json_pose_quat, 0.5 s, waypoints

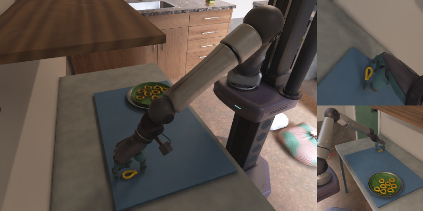R 669 168 27, 0 0 -100, 99 -12 0, 42, tips 15 7 124, 15 86 125, 6 44 74, -10 40 66, -21 39 60. Base. Camera 766 574 586, -36 -73 -59, -90 44 -1
{"arm": {"position": [0.669, 0.168, 0.027], "rotation": [0.001, 0.748, 0.664, -0.002], "gripper": 0.042, "thumb": [0.015, 0.007, 0.124], "index": [0.015, 0.086, 0.125], "middle": [0.006, 0.044, 0.074], "ring": [-0.010, 0.040, 0.066], "little": [-0.021, 0.039, 0.060]}, "base": [0.000, 0.000, 0.000]}

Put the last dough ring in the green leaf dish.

{"arm": {"position": [0.667, 0.165, 0.027], "rotation": [0.001, 0.762, 0.647, -0.002], "gripper": 0.019, "thumb": [0.015, 0.022, 0.124], "index": [0.015, 0.070, 0.125]}}
